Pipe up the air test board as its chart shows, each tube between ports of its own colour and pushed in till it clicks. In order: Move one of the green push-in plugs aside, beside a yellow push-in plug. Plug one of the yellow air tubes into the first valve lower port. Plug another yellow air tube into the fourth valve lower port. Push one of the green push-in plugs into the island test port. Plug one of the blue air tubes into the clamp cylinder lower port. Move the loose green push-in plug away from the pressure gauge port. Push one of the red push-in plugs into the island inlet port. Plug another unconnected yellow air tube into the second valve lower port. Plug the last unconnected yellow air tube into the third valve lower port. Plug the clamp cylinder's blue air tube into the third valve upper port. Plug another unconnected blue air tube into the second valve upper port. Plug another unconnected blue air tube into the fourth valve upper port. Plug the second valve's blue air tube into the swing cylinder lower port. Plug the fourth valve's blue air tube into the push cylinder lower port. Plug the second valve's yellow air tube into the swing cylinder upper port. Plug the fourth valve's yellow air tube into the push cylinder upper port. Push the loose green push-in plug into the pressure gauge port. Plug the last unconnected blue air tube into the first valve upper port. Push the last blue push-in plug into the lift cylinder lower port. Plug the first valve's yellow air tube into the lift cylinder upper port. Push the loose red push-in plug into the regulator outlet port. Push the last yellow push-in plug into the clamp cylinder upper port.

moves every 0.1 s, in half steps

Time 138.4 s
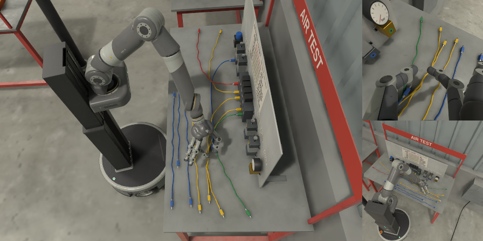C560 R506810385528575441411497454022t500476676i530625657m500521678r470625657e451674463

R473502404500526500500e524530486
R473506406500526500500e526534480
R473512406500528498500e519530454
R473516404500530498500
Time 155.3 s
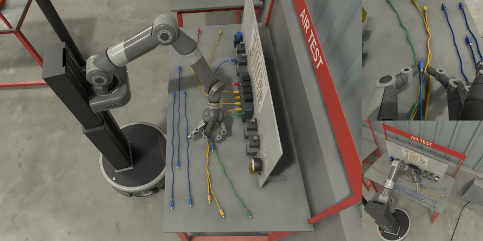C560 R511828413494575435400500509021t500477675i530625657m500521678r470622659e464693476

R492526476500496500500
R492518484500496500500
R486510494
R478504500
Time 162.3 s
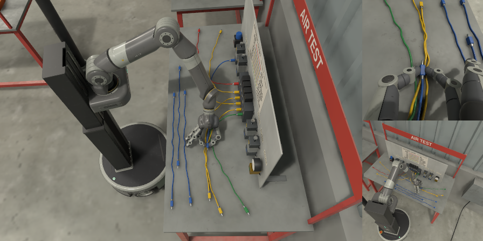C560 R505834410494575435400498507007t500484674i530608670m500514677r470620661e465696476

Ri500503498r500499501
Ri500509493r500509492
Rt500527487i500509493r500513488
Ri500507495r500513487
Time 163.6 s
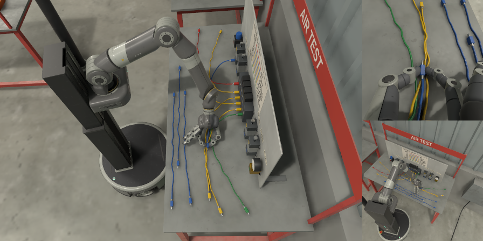C560 R505834410495575434400499507007t500484674i530625657m500515677r470629653e465696477

R500506498t500490503m500509502r500495505
Rt500491503m500510502r500494505
R502504498t500493502m500511502r500494506
R502502498t500493502m500503501r500494506
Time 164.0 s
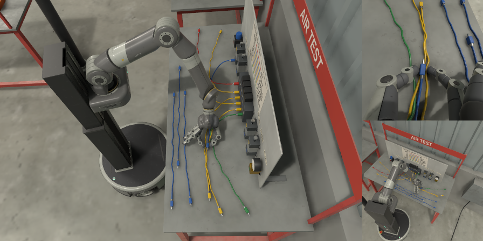C560 R504834410494575435400499507022t500478676i530625657m500523678r470627654e465696477

R502500498m500498500r500493506
R502498498t500495501r500493506
R502494500
R504480502t500502500
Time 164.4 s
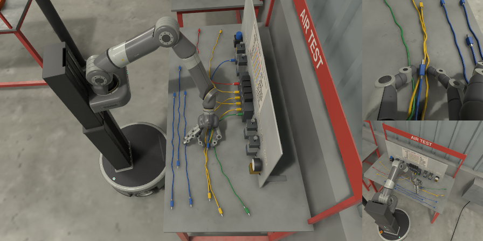C560 R505833410494576435400499507026t500472677i530625657m500522678r470624658e465695476

R508466506t500504499
R516458520r500501499
R526462534t500503499r500503497
R528476538r500504497
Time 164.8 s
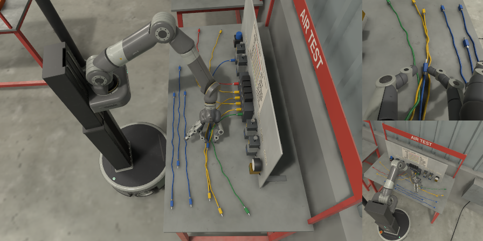C560 R508825414496575435400500507022t500476676i530625657m500521678r470622659e461689477

R524492532500500500500
R514498516
hold
hold
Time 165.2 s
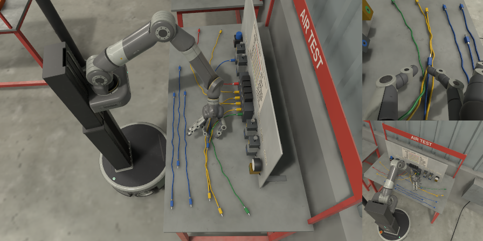C560 R511824419495575435400500507021t500476676i530625657m500521678r470625657e461690478

R488510488500504500500
R476520476500508500500
R472528470500508500500
R472532470500508500500
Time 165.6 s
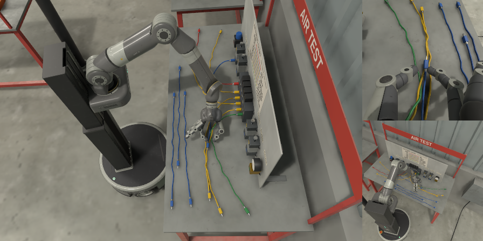C560 R507828414492575435401500511021t500476676i530625657m500521678r470625657e463692477

R478532478500508500500
R486530486500508500500
R492524494
R496516498
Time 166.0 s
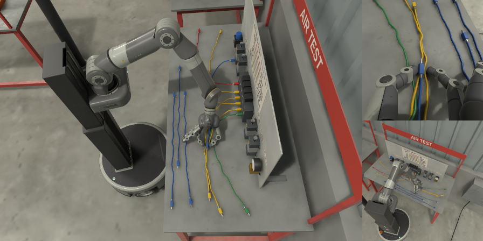C560 R504834411489575435401499516021t500476676i530625657m500521678r470626656e466697475

R498510500
hold
Rr500498502
Rr500497502
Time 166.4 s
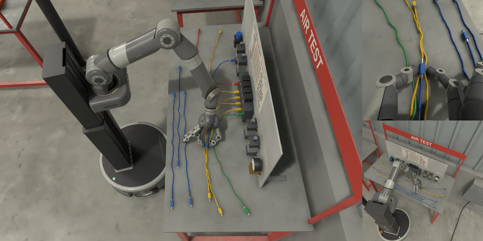C560 R504834411488575435401499516021t500477676i530625657m500521678r470626655e466697475

Rt500504500m500495499r500498502
Rm500494499
Rm500495500r500498502
Rt500505500m500496500
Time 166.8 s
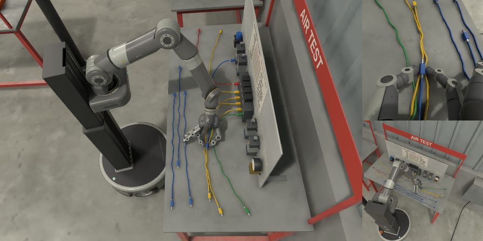C560 R504834411489575435401499516015t500478676i530625657m500516678r470627655e466697475

R496510500500502498500m500496500
Rt500501500m500498500
Rt500512496i500498501m500482493r500497503
R498510500t500523489i500495504m500466481r500493506
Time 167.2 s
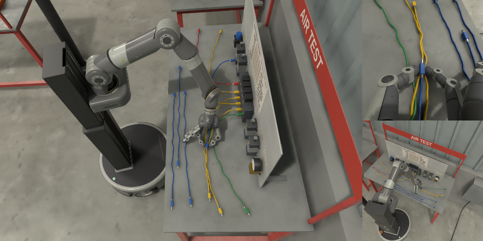C560 R504834411489576435401499516010t500480676i530624658m500513678r470626656e466697475

Rt500532483i500493506m500456471r500490509
Ri500492506r500491508
Ri500492506m500458473r500492507
Ri500492506r500490508
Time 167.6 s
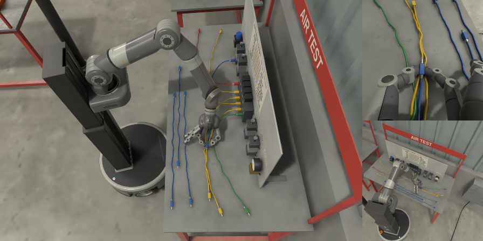C560 R504834411488576436401498517007t500481675i530614665m500511677r470626656e466697474

Ri500492505
Ri500492505r500492507
Ri500492505r500493506
Ri500516488r500501499
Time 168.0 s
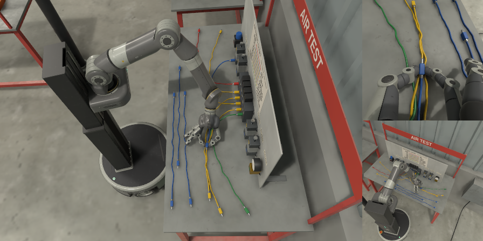C560 R504834411488576436401498517007t500481675i530605671m500511677r470626656e466697474

Ri500517488
Ri500517487
Rt500530485i500509492
hold
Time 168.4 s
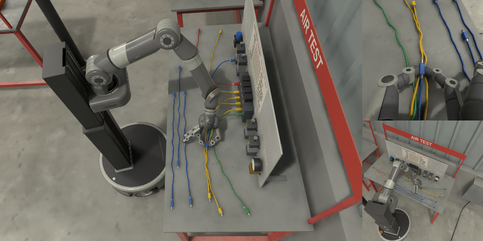C560 R504834410488576436401499517007t500482675i530624658m500512677r470628654e466697475

hold
hold
hold
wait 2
R500488504500498498500
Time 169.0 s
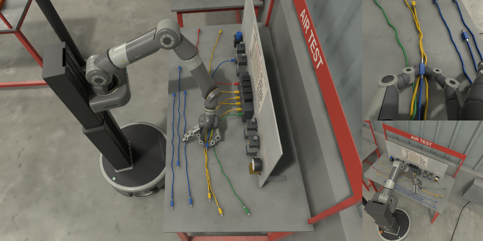C560 R503834411488576436401499517007t500481675i530626655m500512677r470627654e466697475

R500468508500496498500
R500454520498486498500
R502454536498476498500
R503460550500470500500
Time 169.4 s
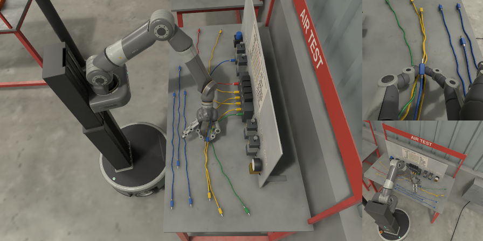C560 R504825417498576434400500503007t500481675i530626655m500512677r470627655e461688479

R503468556500466500500
R503470556500464500500
R507470556500464500500
R521472558500464500500
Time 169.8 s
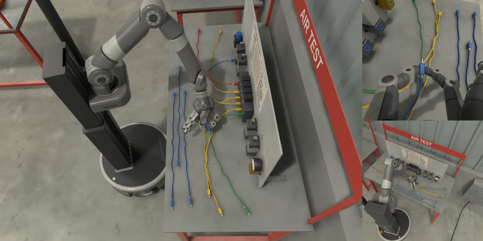C560 R506818429516576437403500475007t500481675i530626655m500512677r470627655e452679488

R535474556500462500500
R537474550500462500500
R533476544500464500500
R532476540500464500500
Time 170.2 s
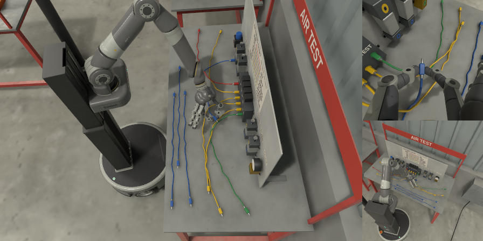C560 R515812440534576444415500448007t500481675i530626655m500512677r470627655e446674493

R530478536500464500500
R524482536500464500500
R522484534502462498500
R520484534502462498500
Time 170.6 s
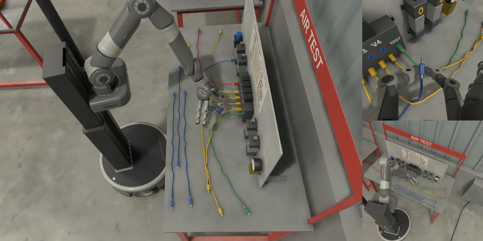C560 R521808449548576456433500426007t500481675i530626655m500512677r470627655e442670494

R520486532500464500500
R522486532500464500500
R524488534502462500500
R530490534502462500500
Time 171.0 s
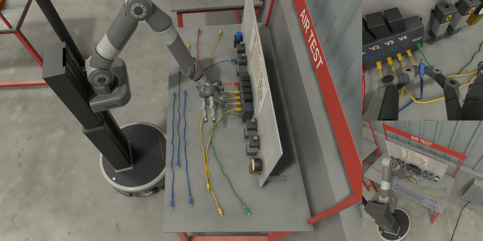C560 R526805457559576471457499410007t500481675i530626655m500512677r470627655e440666485

R536494534502462500500
R542498537502462498500
R546502535502464498500
R548516529502468500500
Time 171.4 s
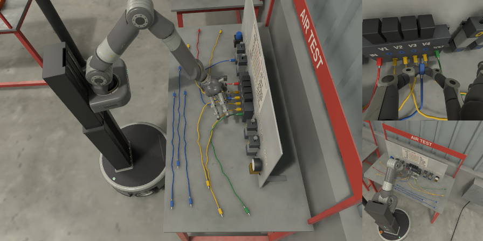C560 R534805464564576487480499402007t500481675i530626655m500512677r470627655e443666473

R546530523502472500500
R536538512502480500500
R524534504502488500500
R512520502
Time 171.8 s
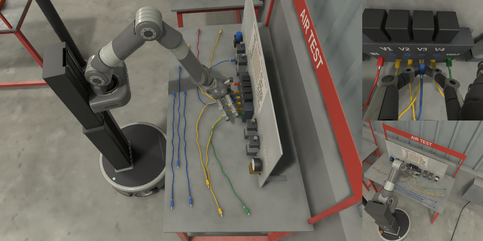C560 R542813468565576497496500400007t500481675i530626655m500512677r470627655e450673465

hold
hold
hold
hold
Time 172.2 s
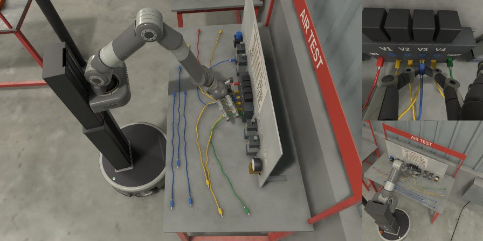C560 R542813468565576498496500400007t500481675i530626655m500512677r470627655e451674464

hold
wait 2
R506500498500498500500
R514500498500496500500
R516500498
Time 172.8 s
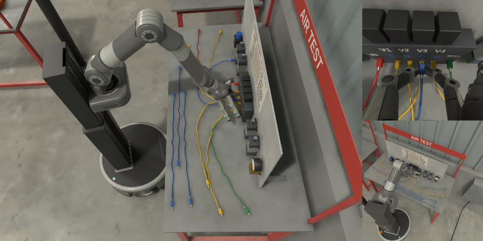C560 R544813468565576498497500400007t500481675i530626655m500512677r470627655e451675462

R512498500
R508498502
R508500502
R510500500
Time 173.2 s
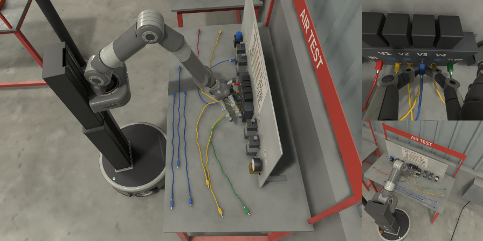C560 R546814468565576499498500400007t500481675i530626655m500512677r470627655e452675462

R512498500
hold
hold
hold
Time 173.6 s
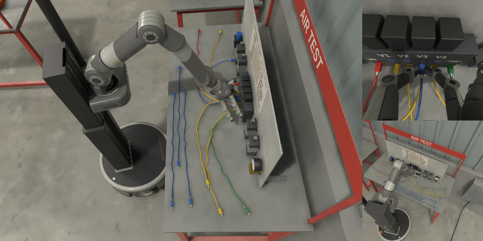C560 R547814468565576499498500400007t500481675i530626655m500512677r470627655e452676463

hold
hold
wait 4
R510498500
R516498500
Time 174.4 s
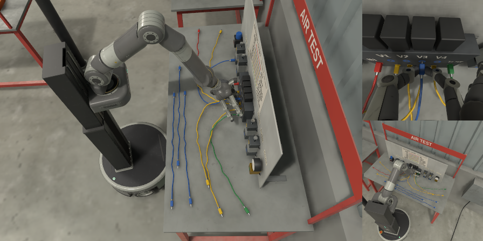C560 R547814468564576499498500400007t500481675i530626655m500512677r470627655e453676463

R522496500
R526496500
R528496500
R530496500
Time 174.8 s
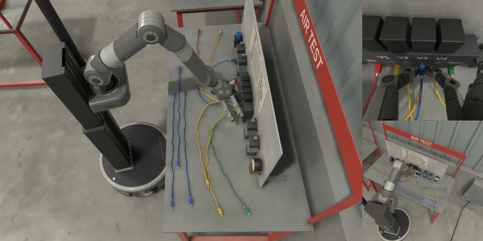C560 R548814468564577499498500400007t500482675i530626655m500512676r470627655e453677463

hold
R528496498
R526496498
R520496500
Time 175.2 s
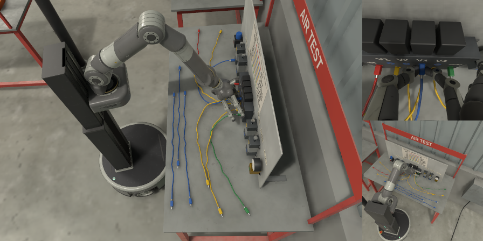C560 R549813468564577499498500400007t500482675i530626655m500512676r470627655e453677463

R512496500
R506498500
R502498500
R498498500
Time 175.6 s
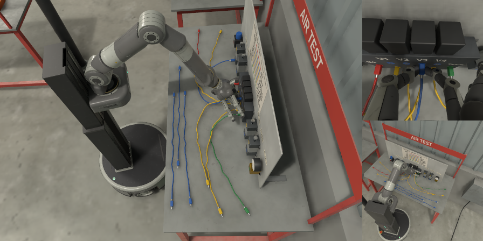C560 R549813468565576499498500400007t500481675i530626655m500512677r470627655e453676463

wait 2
Rt500516494m500477489
R500498500t500499500m500499500
R502496500t500499500m500501500
Rt500498500m500502500
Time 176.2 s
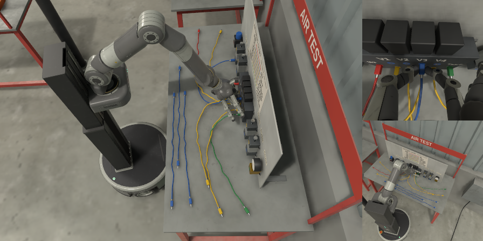C560 R549813468565576499498500400012t500479676i530626655m500514678r470627655e453676463

R502496500t500497499m500502499
R498494500
R486482500500496500500t500499500
R474470502500492500500t500502500
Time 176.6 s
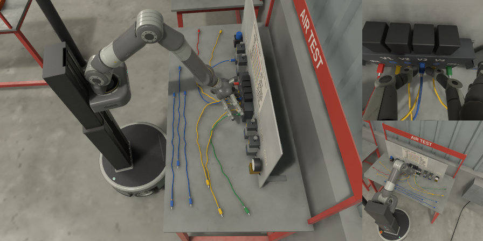C560 R547810468565576500500500400015t500477675i530626655m500516677r470627655e451674462

R456460503500484500500t500502500
R440460505500476500500t500501501i500499501m500504501r500499501
R432472509500470500500t500499501
R428486515502464500500m500504501r500499501
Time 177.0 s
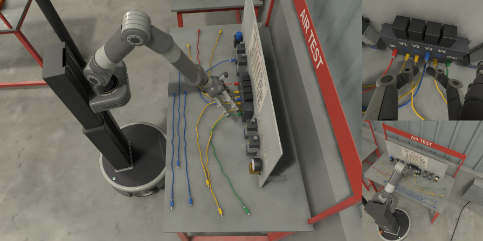C560 R533803470564576512519499402017t500478676i530626656m500519677r470626656e441666451

R428496517502462500500t500499500i500499501r500499501
R430500515502462500500t500499500
R432502517502462502500
R436502517502462502500m500501500
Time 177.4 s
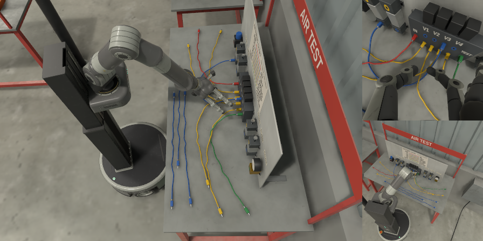C560 R518803474558576529546499411020t500477676i530625656m500520678r470625656e433665433

R438504515502462500500
R438504515504462500500
R438504515504462502500
R440506513502462502500
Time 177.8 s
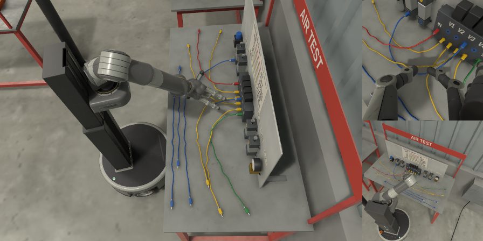C560 R505803477549576543566500425020t500477676i530625656m500521678r470625656e424672412

R440508515502462500500
R438514515502462500500
R438524515502462500500e457606397
R438532517502462500500e463612410
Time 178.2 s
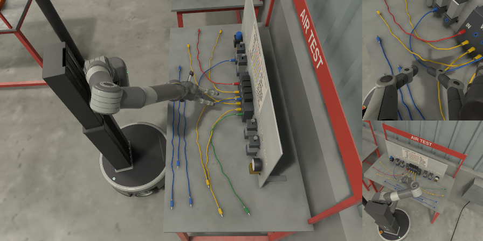C560 R489808482533576556587499450020t500477676i530625656m500521678r470625656e414689391

R436540517502464500500
R436546519502464502500
R444548517502468502500
R456548511500472502500
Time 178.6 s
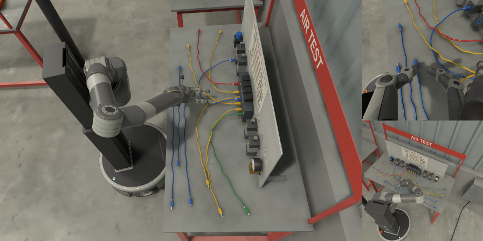C560 R476818485518575564597499474020t500477676i530625656m500521678r470625656e410709379

R470542508500478502500
R484534506500486502500
R492520502
R498506500498498500500
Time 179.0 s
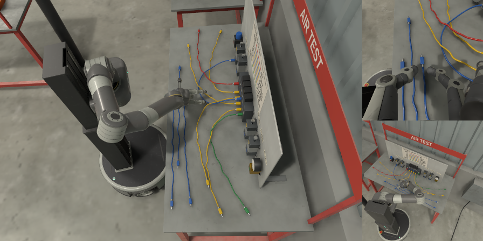C560 R472824486511575565599500483020t500477676i530625656m500521678r470625656e412717378

hold
hold
R504508514
R506518528
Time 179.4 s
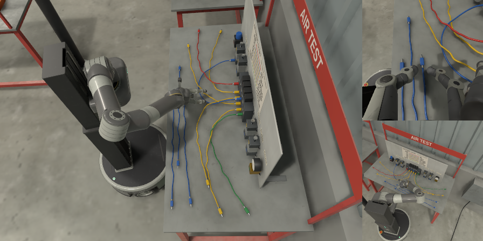C560 R473825488511576565599500484020t500477676i530625656m500521678r470625656e414717379

R506528534e544514517
R506532530500500500500e544518519
R504532522e540512518
R502528516e530508514
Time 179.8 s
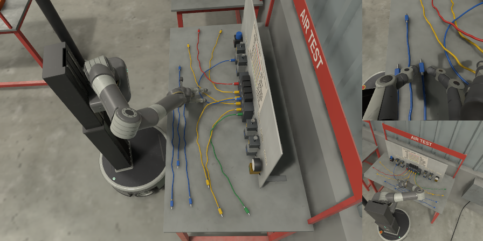C560 R474832495510575565599500484020t500477676i530625656m500521678r470625656e424720383

R500522508e520506510
R500516502r500499501e512504506
Re506504504
Rr500497503
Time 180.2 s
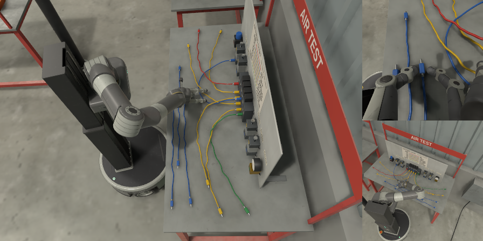C560 R474834495512576565599499484020t500477676i530625656m500521678r470627655e427720384

Rr500496503
Rr500496504
R500506500t500503500m500497500r500497503
Rt500504500m500496500r500498502
Rt500504500m500496500
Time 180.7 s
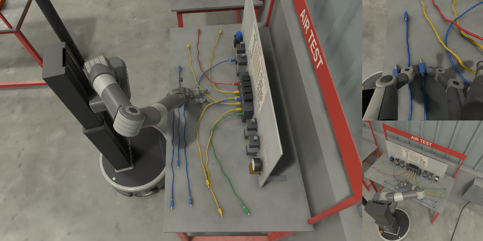C560 R474834495512576564599499484017t500478676i530625656m500519678r470627655e427720385

Rt500505500m500496500
Rt500505500m500496500
Rt500505500m500496500
Rt500505498i500499501m500493497r500498502
